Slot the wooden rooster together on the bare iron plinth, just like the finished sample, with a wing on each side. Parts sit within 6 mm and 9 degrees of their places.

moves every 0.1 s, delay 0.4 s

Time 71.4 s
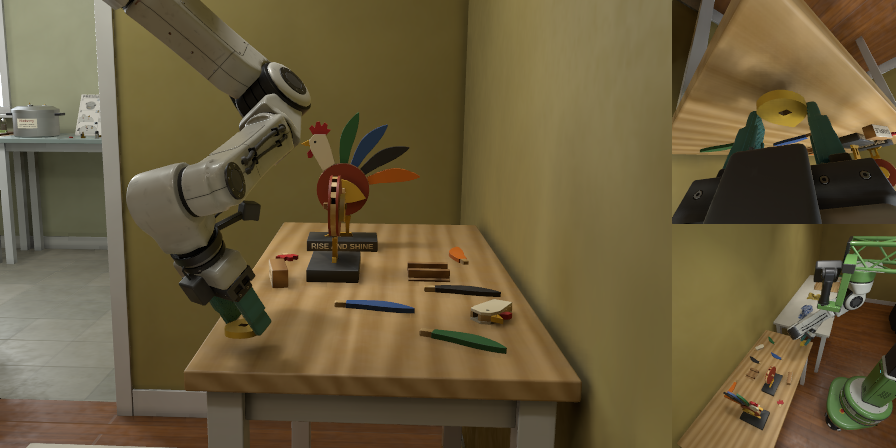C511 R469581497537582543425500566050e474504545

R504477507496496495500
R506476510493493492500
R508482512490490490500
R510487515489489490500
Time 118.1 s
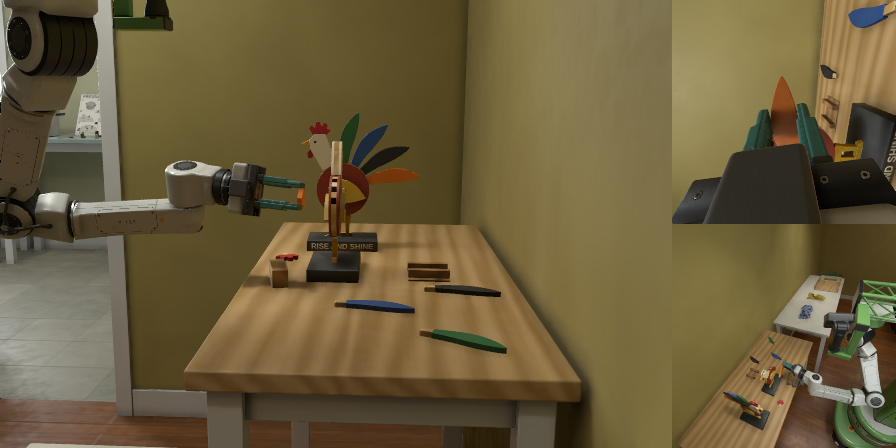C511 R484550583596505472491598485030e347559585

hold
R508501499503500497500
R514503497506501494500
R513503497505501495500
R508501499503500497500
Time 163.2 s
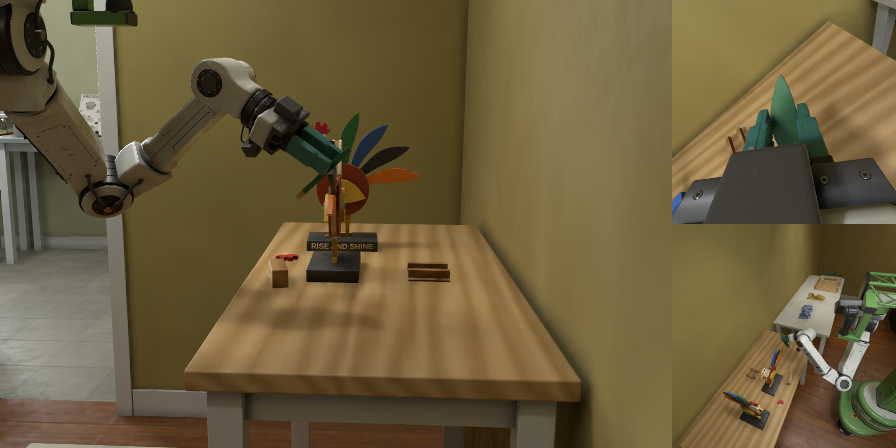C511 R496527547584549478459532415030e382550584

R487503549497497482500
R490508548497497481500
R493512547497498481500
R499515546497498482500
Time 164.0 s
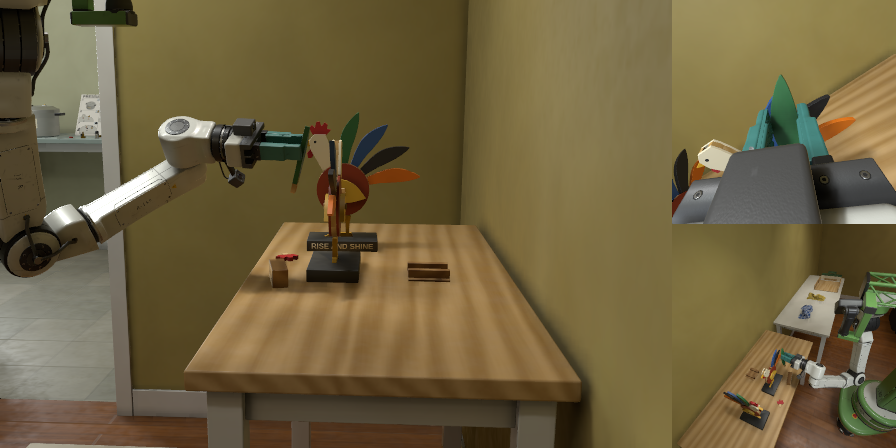C511 R484528588598496482485538409030e368568554

R510500503500500498500
hold
hold
hold
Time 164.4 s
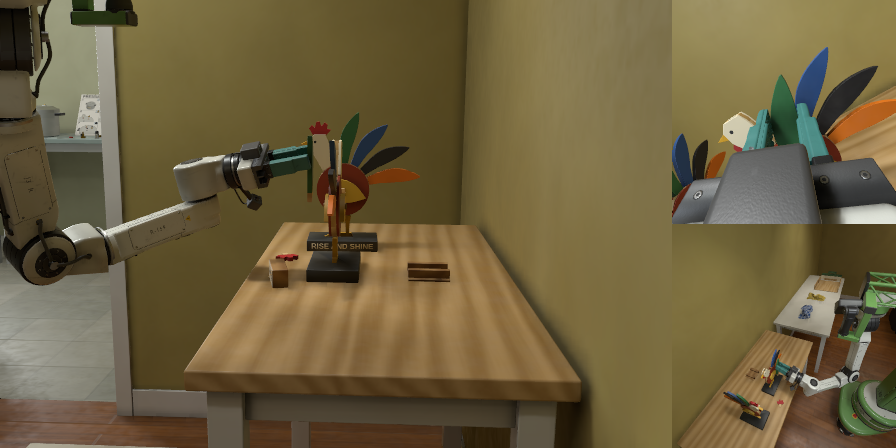C511 R489533600596478485494537407030e374568555

hold
R501500499
hold
hold
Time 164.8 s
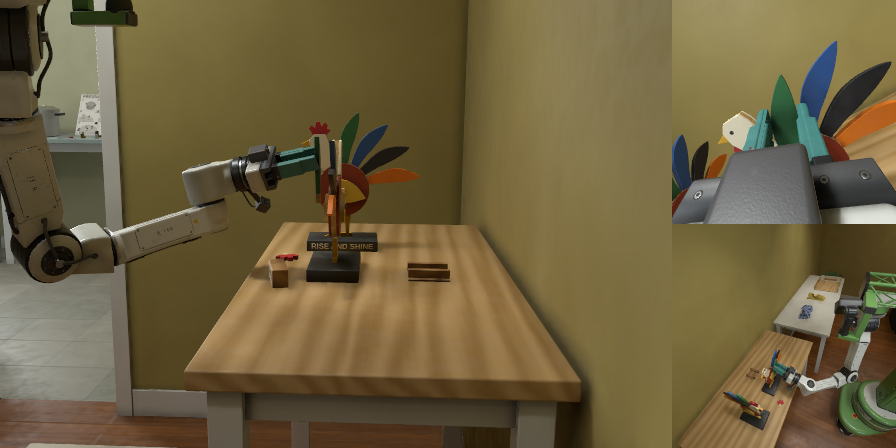C511 R490532601596477485495537407030e375568555

hold
R500478497e495495511
R502458496501499499500e494491521
R505461496
R510476497
R513487498
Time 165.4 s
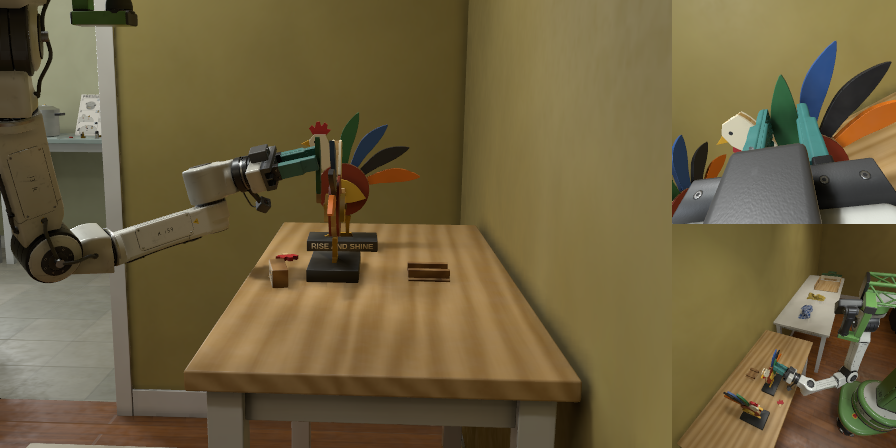C511 R491532601596477485495537407030e374567557

R514494499
R512501499
R509505500
R504506500
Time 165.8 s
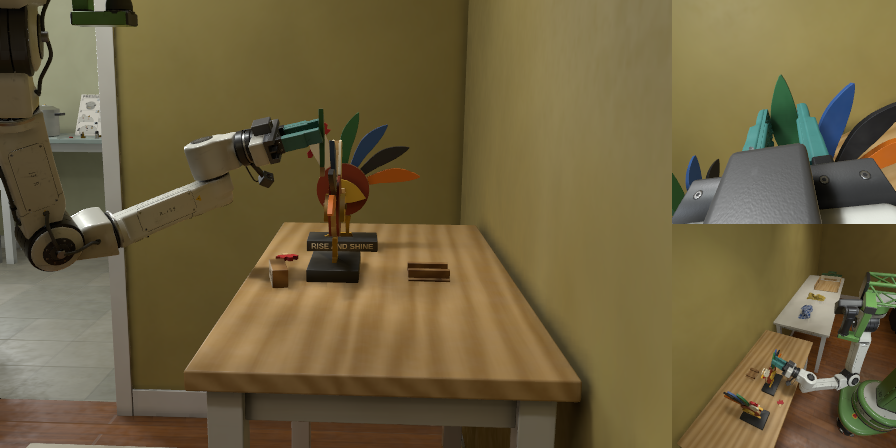C511 R494518599596476486496538408030e375563565

R501507500
R500507500
R500508500
R500509500
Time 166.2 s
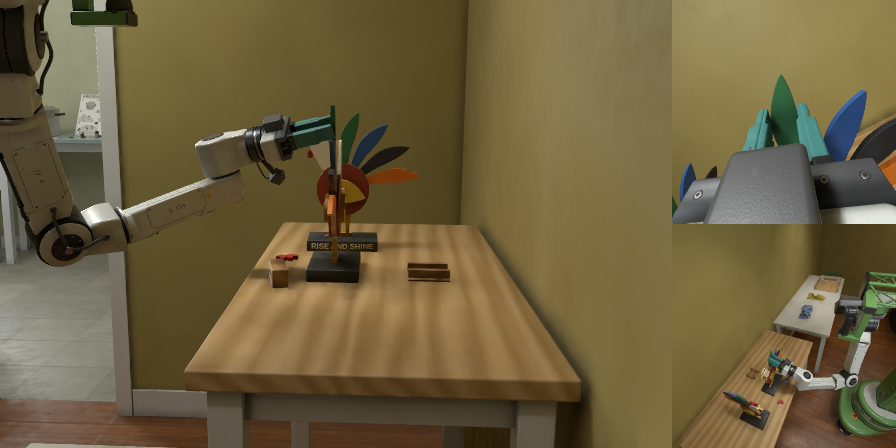C511 R498518599596476486496538407030e377563565

R500509500501500500500
R500506499502501500500
R500504499
R500502500501500500500
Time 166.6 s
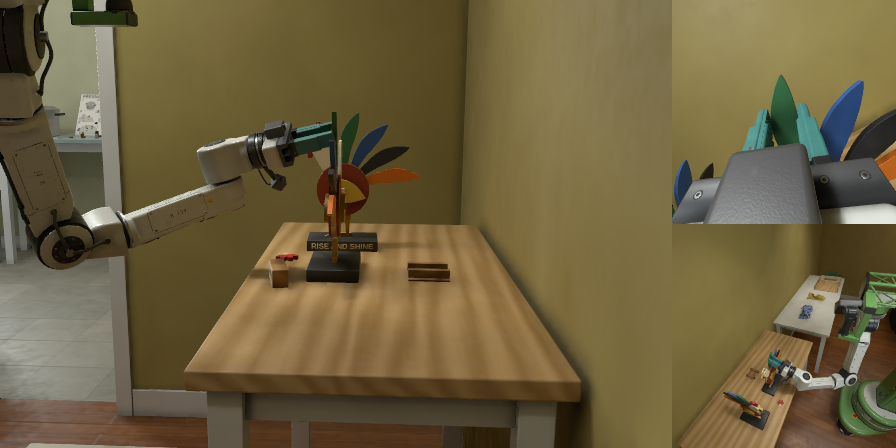C511 R498522599596476486496538407030e378564563

hold
hold
R500499499500500500510
R500499499500500500506e497498503
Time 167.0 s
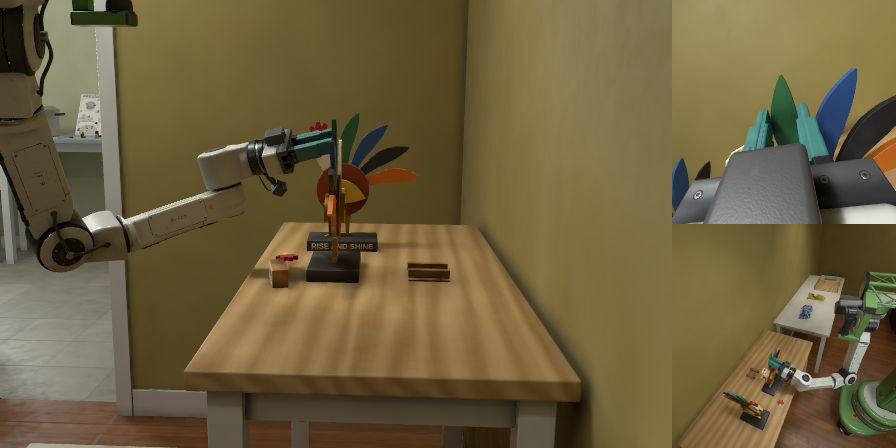C511 R498524599596476485495539408030e378565562

Re497498503
hold
hold
R499496499
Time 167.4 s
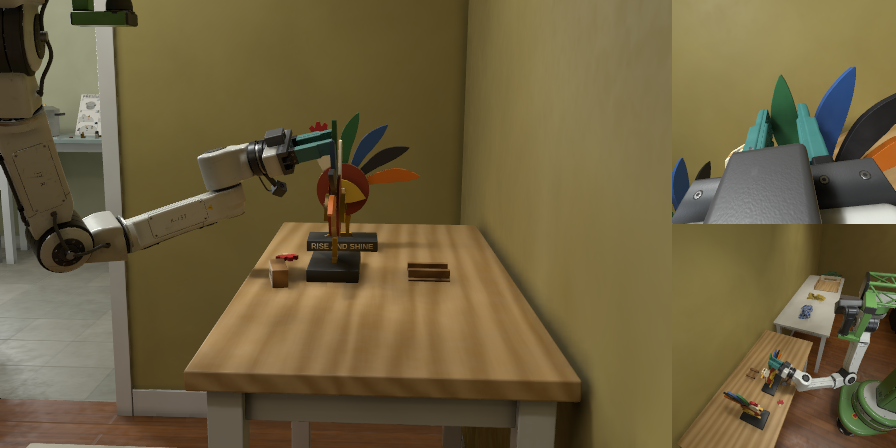C511 R499524599596476485495540408031e378564562

R498492497
R495490495
R491491496
R479496499
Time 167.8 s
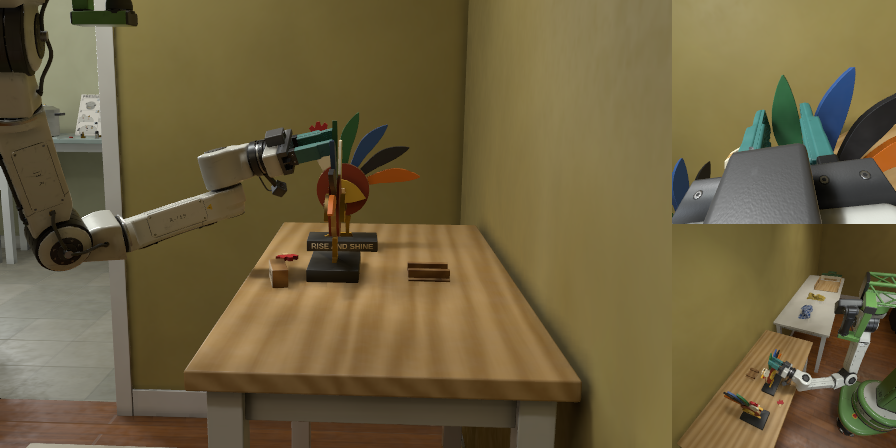C511 R498524599596476485495540408036e378564563

R470501502
R478501502
R492500500
hold
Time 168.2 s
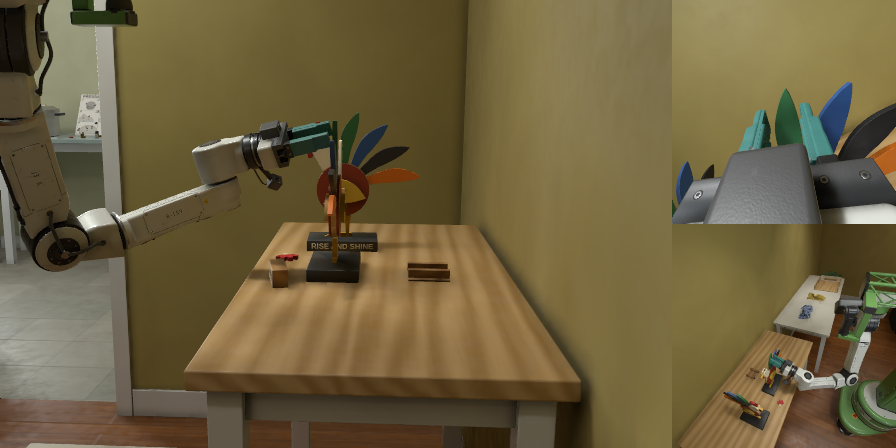C511 R494521597596476485495540408036e375565561

hold
hold
hold
R500500501
hold
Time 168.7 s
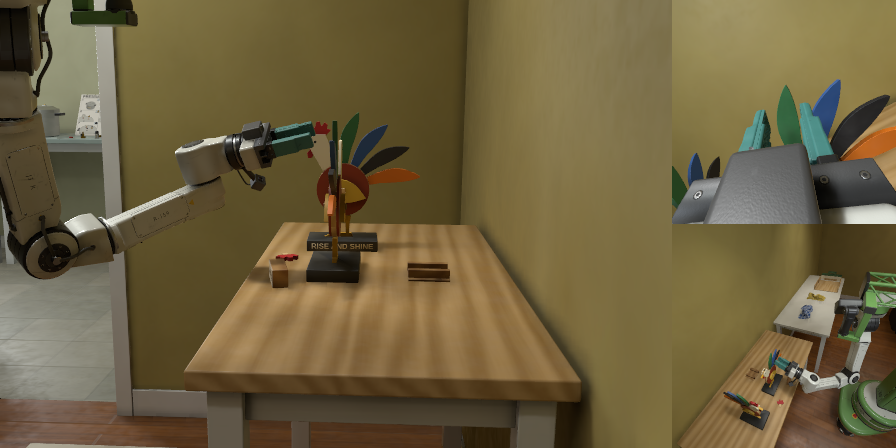C511 R488521598596476485495540408036e373567558

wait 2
R499504503502500504528e493496509
R498509507505499508500e488492516
R497514510507499512500
R498518510509500515500
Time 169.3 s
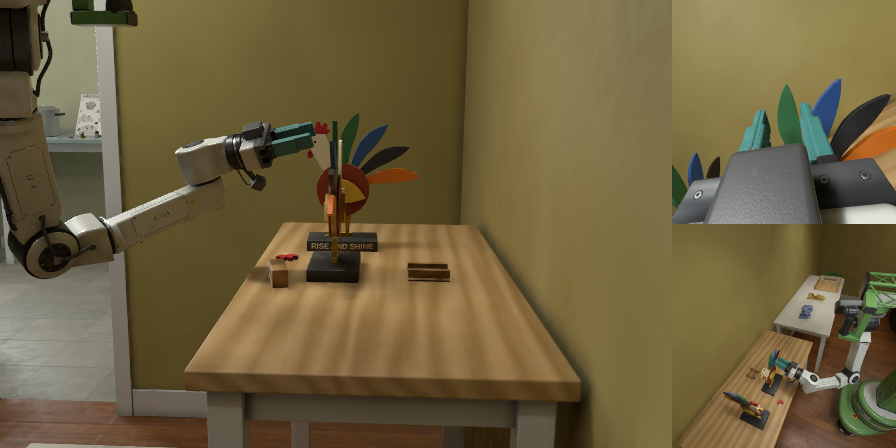C511 R488521598596476485495540408036e373566558

R497520512510500516500
R497520512510500516500
R496520512509500516500e485478529
R496520512509501516500e486475530
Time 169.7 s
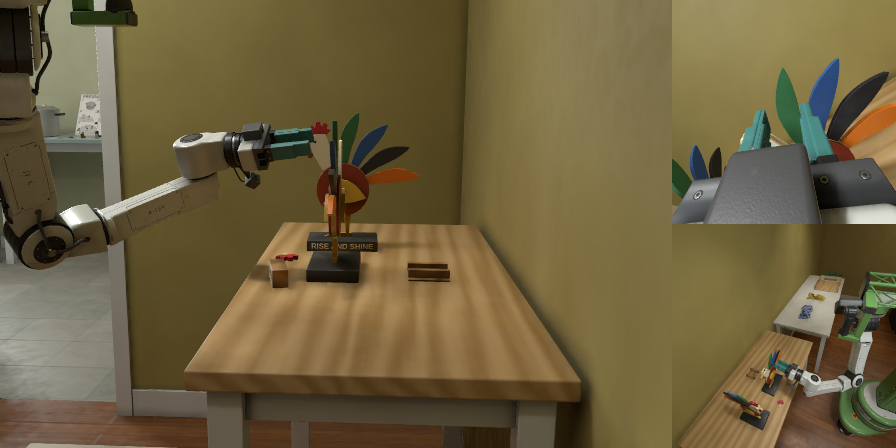C511 R487527601599494484489547413042e367562566

R495520512509502516500
R496520511510502517500
R496519512510502517500
R495519512509503516500
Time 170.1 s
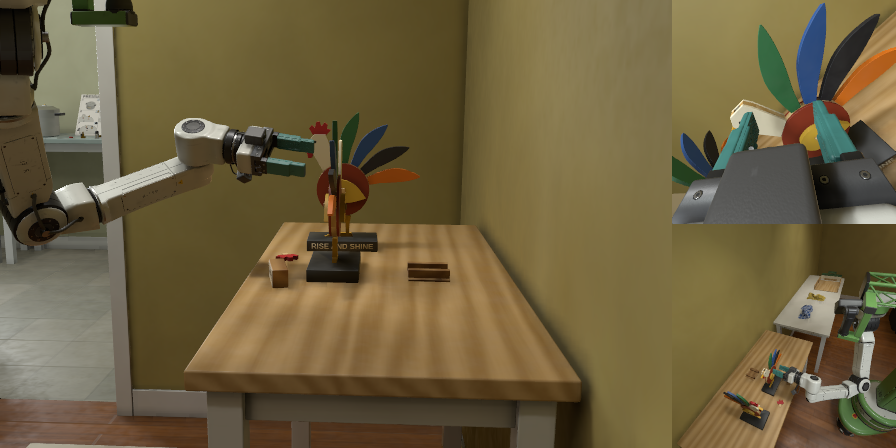C511 R486536607597519485477555420064e361553578

R494519512508503516500
R495519512509503516500
R494519512509504516500e504470523
R494519512508504517500
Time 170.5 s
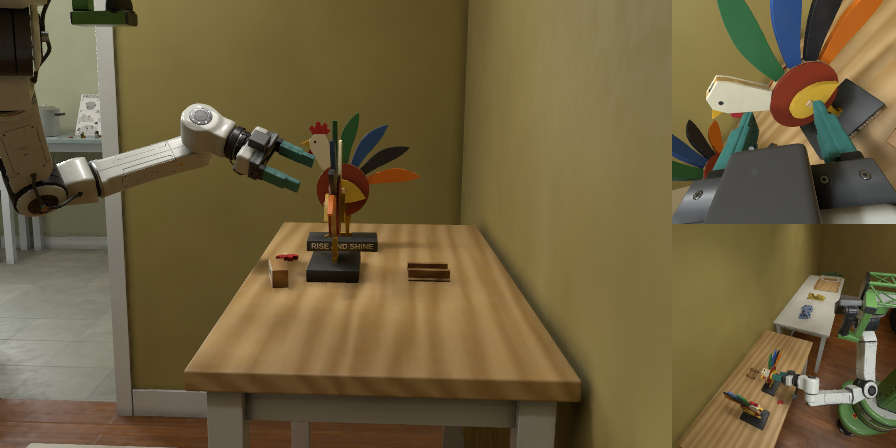C511 R484544612589544486460558429064e359542589

R494518512508504517500
R494518512508505516500
R493518512507505516500
R493518513507505517500
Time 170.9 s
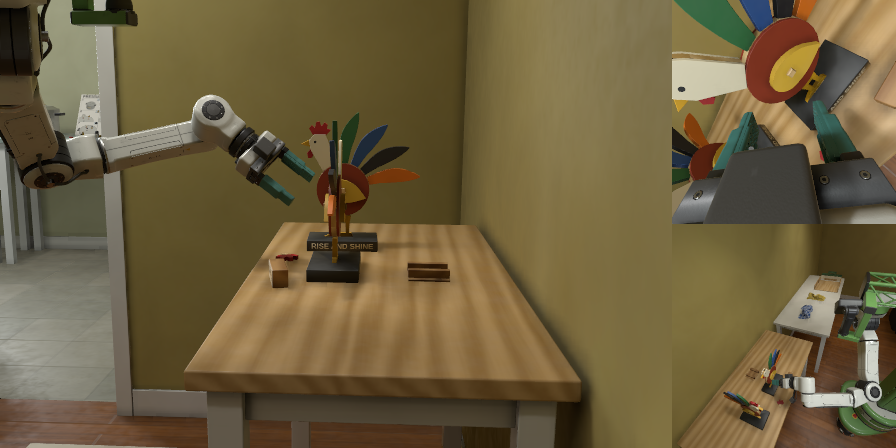C511 R481553617575565488443554438064e361530598

R494518512507506517500
R493517512506506517500
R493517512506506517500
R493517511506506517500
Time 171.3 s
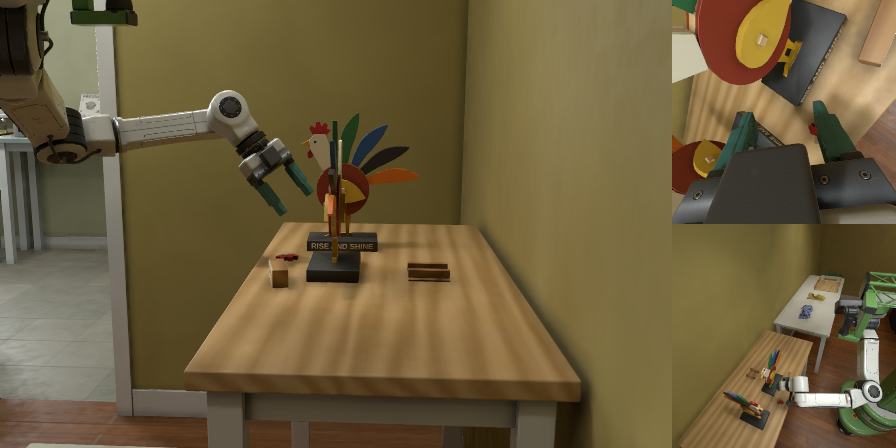C511 R479561622556583491426544449064e367520605

R493518510505507517500e526481506
R493518509504507517500
R494518508504507517500
R495519505504506516500
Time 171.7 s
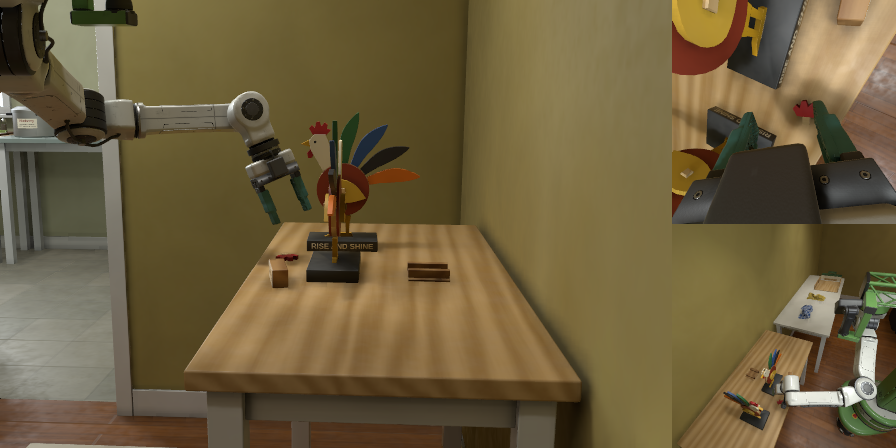C511 R476568628533594495413528460064e377512609

R495519504503505513500
R497519502502504509500
R498512501
R500504500501500501500
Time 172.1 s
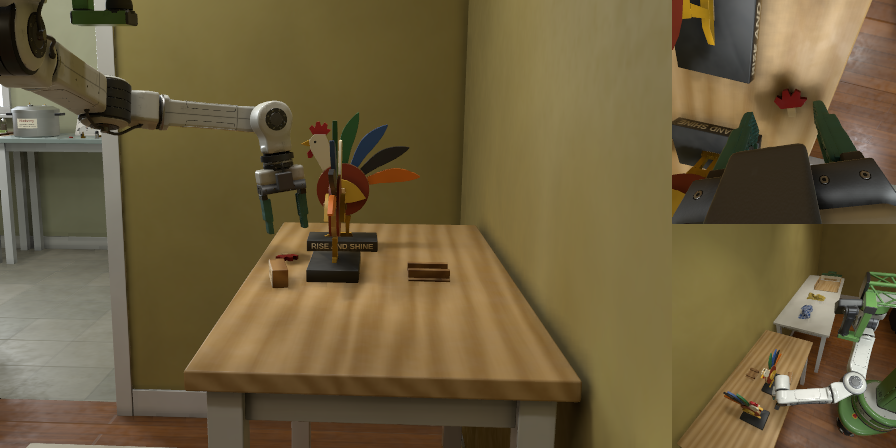C511 R473577631508600498405507470064e390507610

hold
R500499499500500500500
R500501499
R501509499
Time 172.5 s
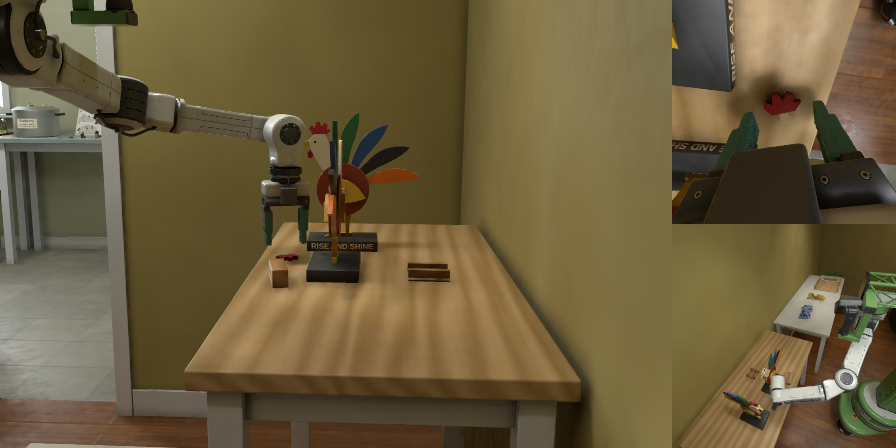C511 R472582632500600500404500473064e394507608

R503518499
R502519499
R501514500
R500509500
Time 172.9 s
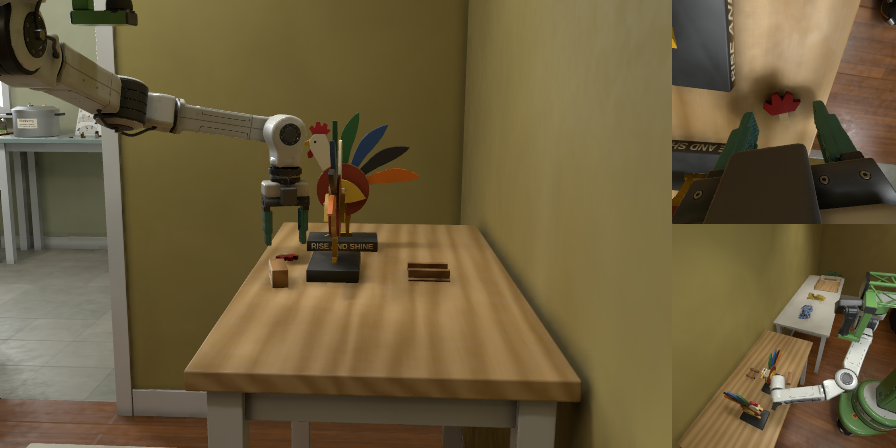C511 R472583631500600500404500473064e395508608

R500505500
hold
R500501500
hold
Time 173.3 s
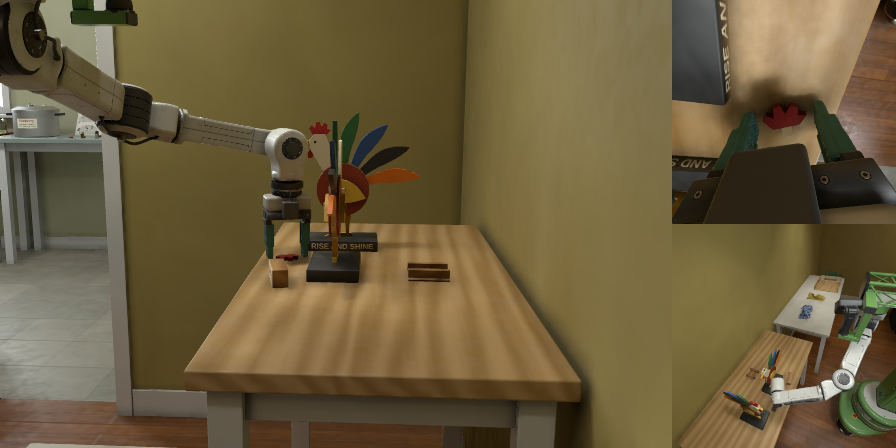C511 R473590631500600500404500473064e397512607

hold
R500499499500501500460
R500499500500501500460
R500499500500500500460
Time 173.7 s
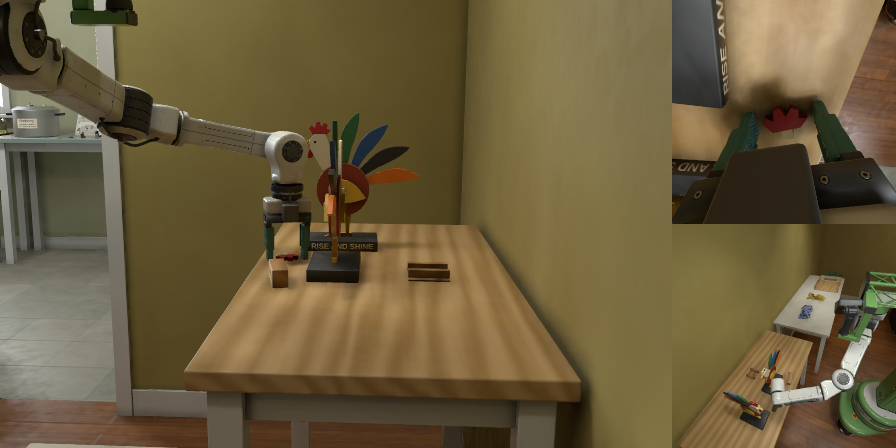C511 R473591631500600500404500473064e397512606

R500500500
hold
R499500500500500500460
R499499500500500500490
R500500500500500500490
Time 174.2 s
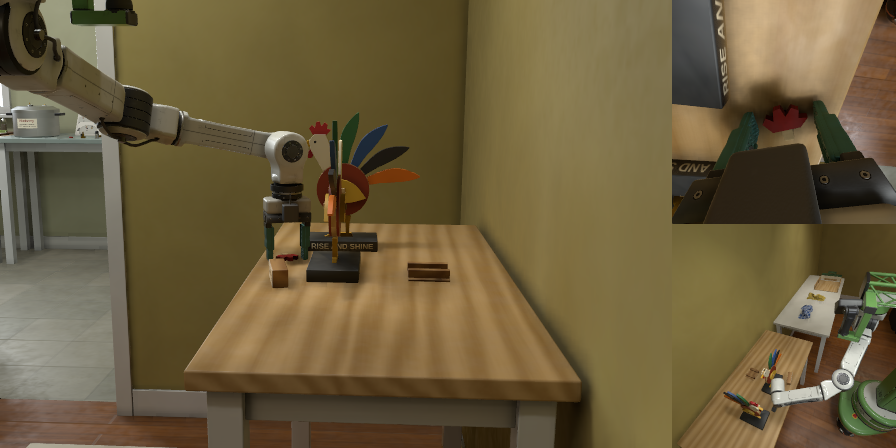C511 R473591631500600500404500474059e397512606

R500499500500500500490
R500494499e500493503
R500488500
R500482500
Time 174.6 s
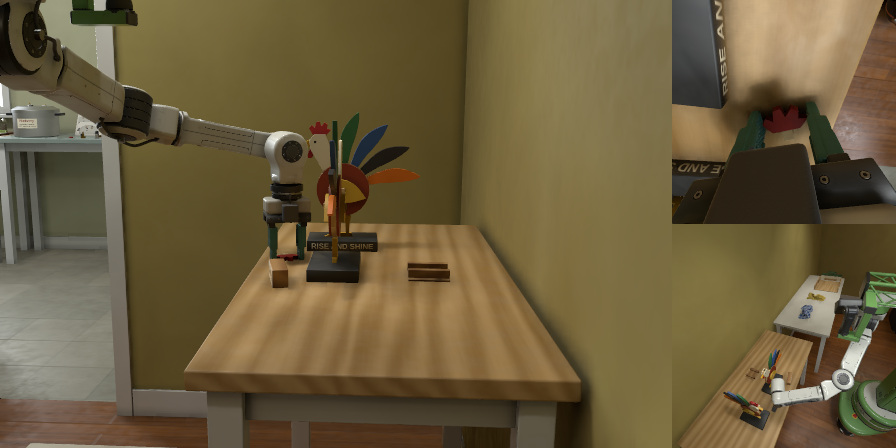C511 R473591631500600500404500474049e397512606

R500481500
R500487500
hold
hold
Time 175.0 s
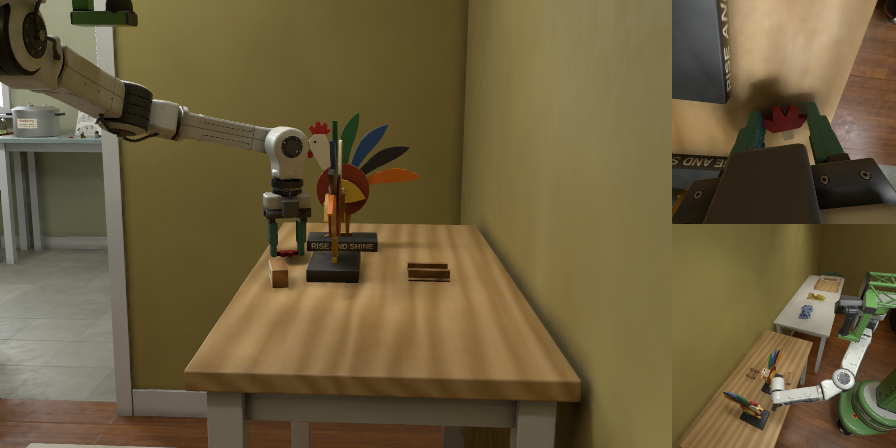C511 R473586631500600500404500474049e396509608

R501489499500499498500
R502478499500497496500
R503472499499493492500
R505473498498490487500
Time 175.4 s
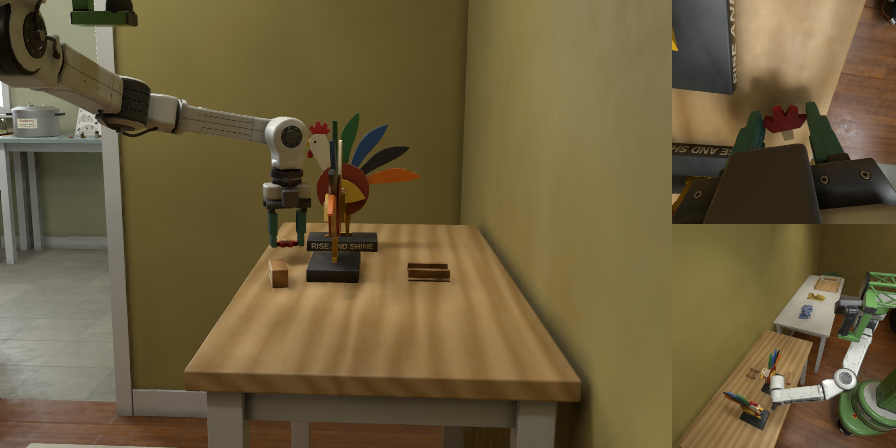C511 R473583631500600500404500474049e396508608

R506473497497489485500
R507474497497489485500e474502502
R508474496496489485500e476502501
R508473496495489485500
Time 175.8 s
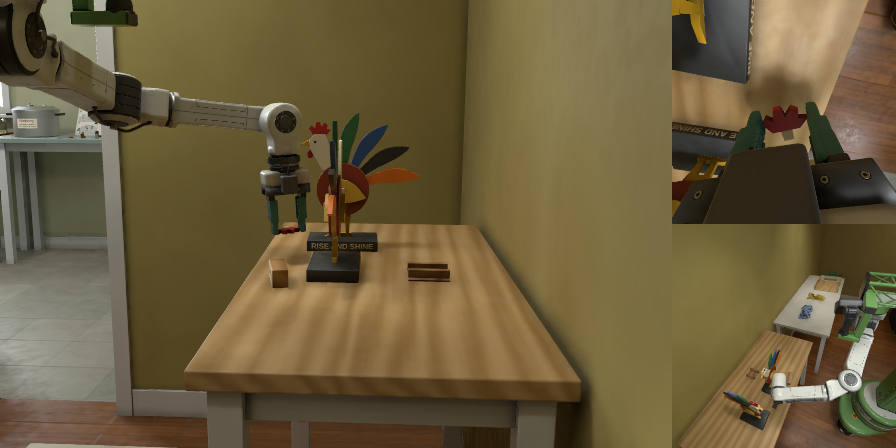C511 R474573631511599499407510465049e388506610

R508473496495489485500
R509474496495490485500
R509474496494490485500
R508473496493490485500
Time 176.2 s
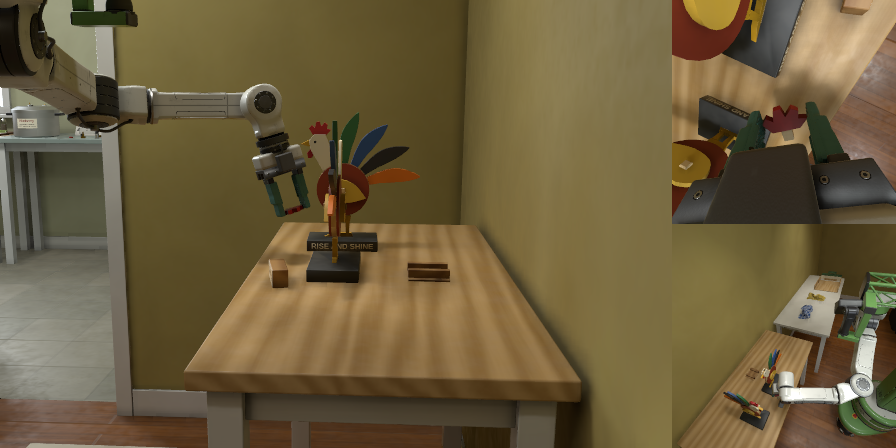C511 R478561629533594498419528449049e378507610

R507473496493490485500
R507473496492491485500e486512494
R508473495492492485500e488512494
R508472496491492485500e490513493
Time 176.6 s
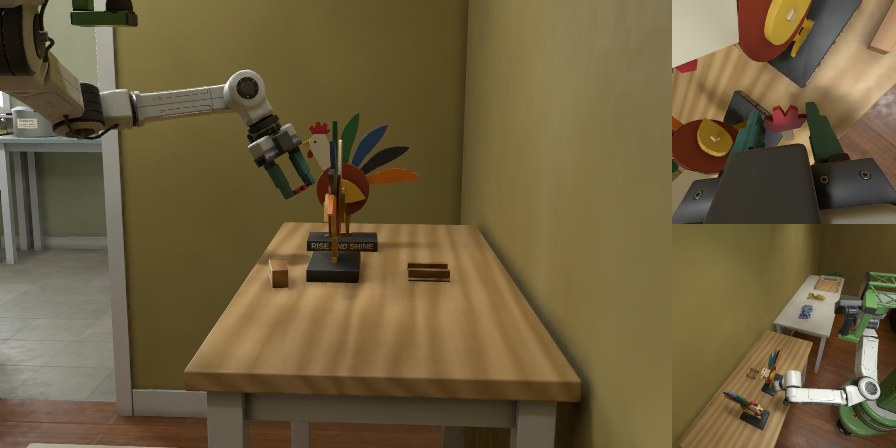C511 R481550627554584497435539435049e371512608

R507472496491492485500
R507471496490492485500
R506472496490493485500
R506472496490494485500
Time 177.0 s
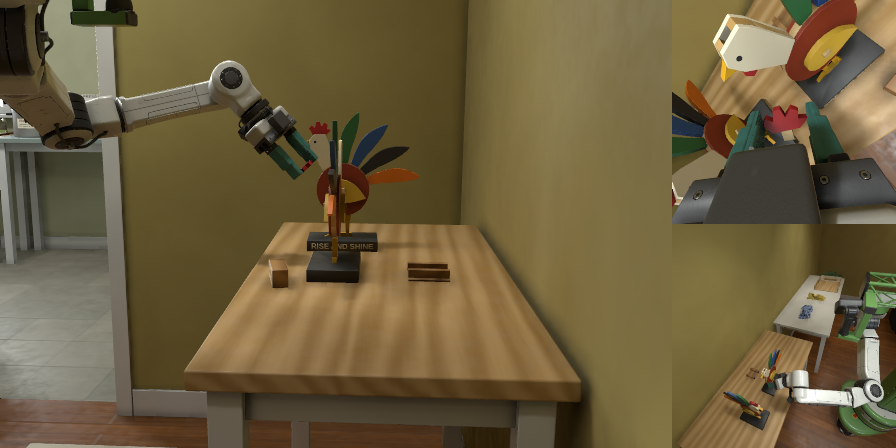C511 R485538626571570496454543422049e366518606

R507472496490494485500
R507472495489495486500e501514493
R507472495488496486500e502514493
R508472494488496485500e505516491
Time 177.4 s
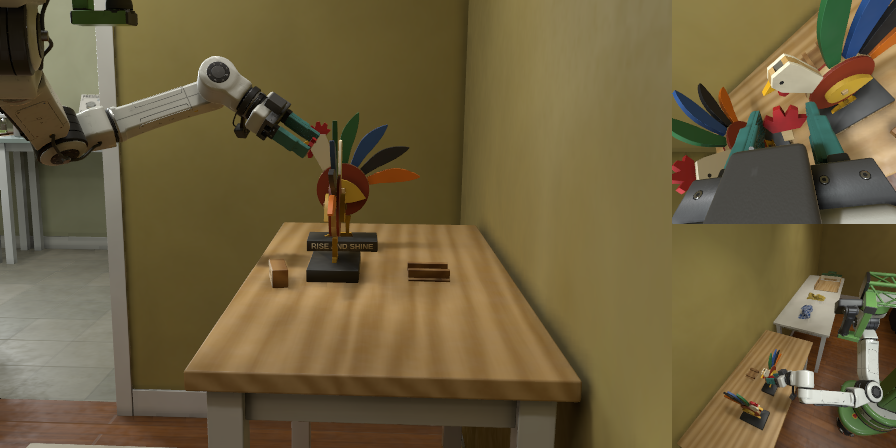C511 R487526624585552495472539412049e364525602

R511475492488496485500e508518489
R512481491488497485500e511521486
R514494490488498485500
R515507491489498486500
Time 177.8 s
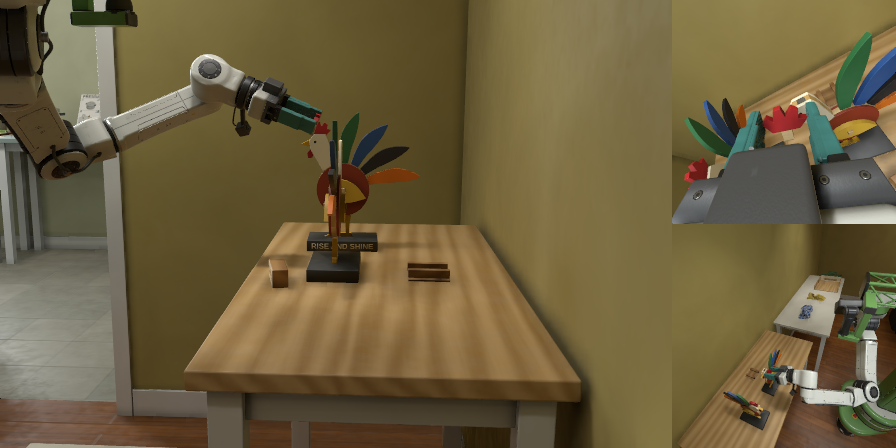C511 R491514622595532494485528405049e365531599

R514514494491499488500
R511514497493499491500
R508511498496499495500
R505507498498500498500
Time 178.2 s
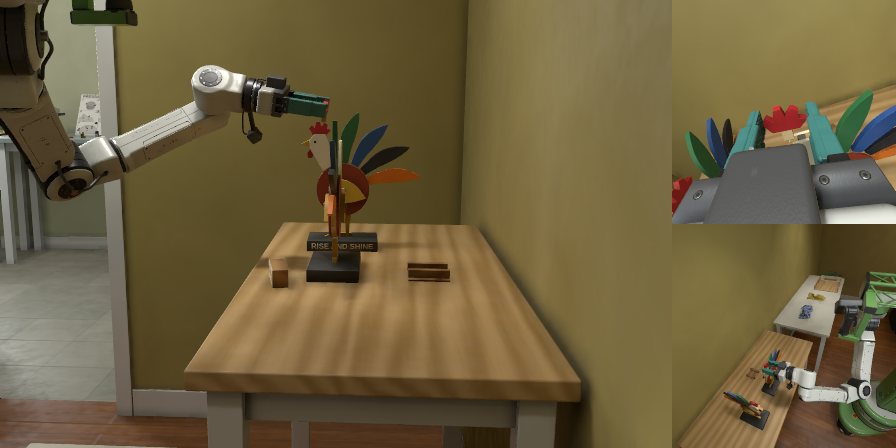C511 R496511618599510494493513401049e371542591

R502503500
hold
hold
hold
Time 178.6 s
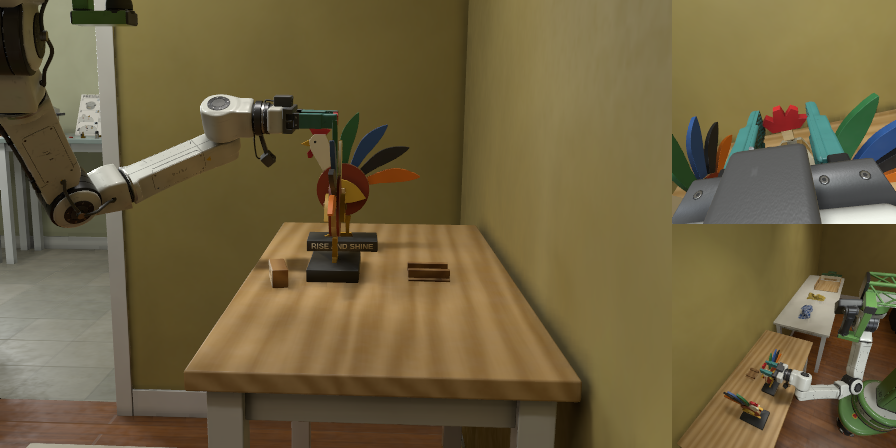C511 R500516617600501495495506400049e376550584

R500502500
R499505500500499499500
R499506500
R500506500
R500506500
R500506499
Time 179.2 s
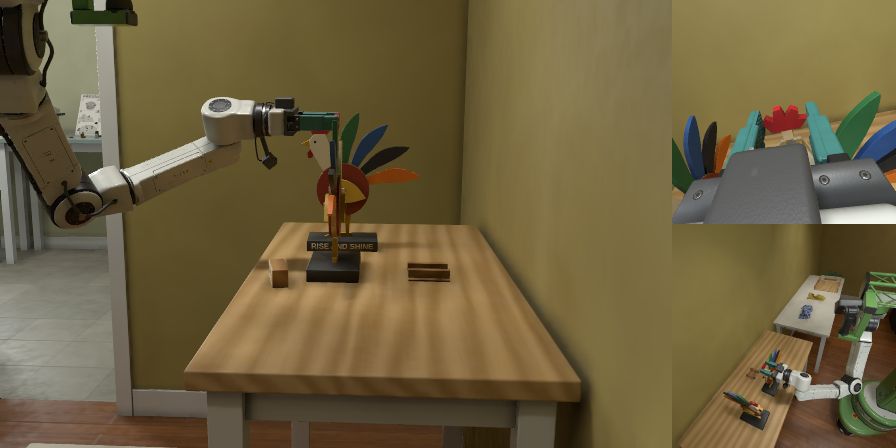C511 R500517617600500495495506400049e376551583

R500507500
R500507500
R500505500500501501500
R500503499
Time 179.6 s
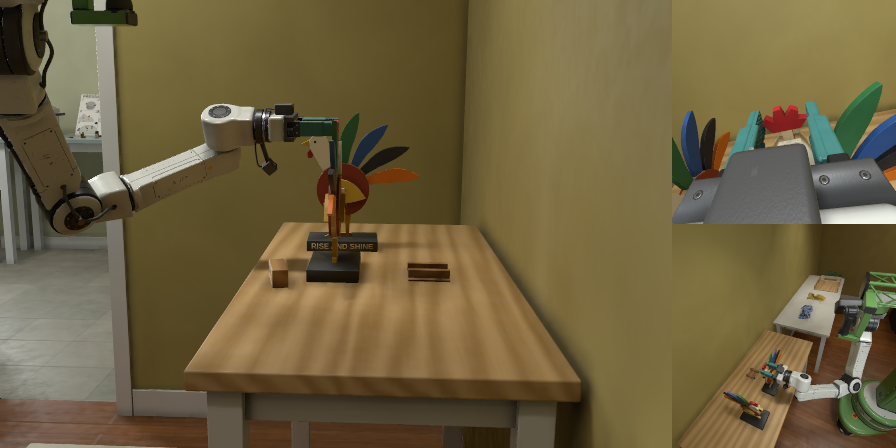C511 R500520617600500495495506400049e376552581

hold
hold
R500500500
hold
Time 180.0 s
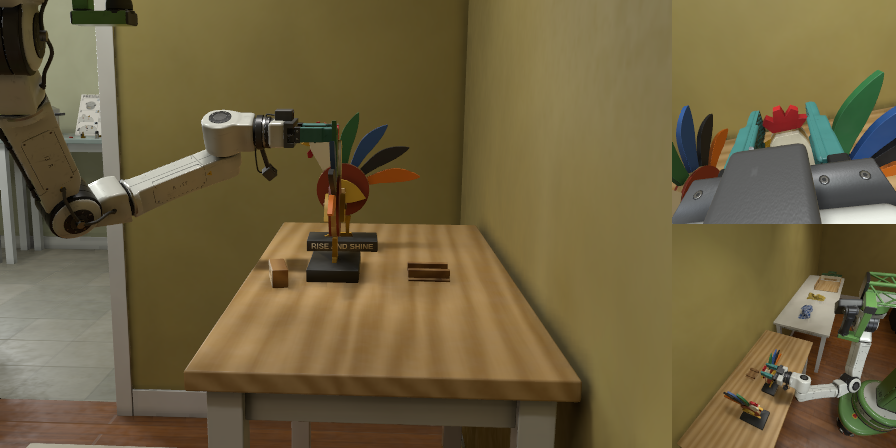C511 R500522617600500495495506400049e376553580

R500500501
R500501505497500500500e499498503
R501502509494500500500e501497504
R501503511493500500500e502497504
R500502510493500500500
R499501504498500500500
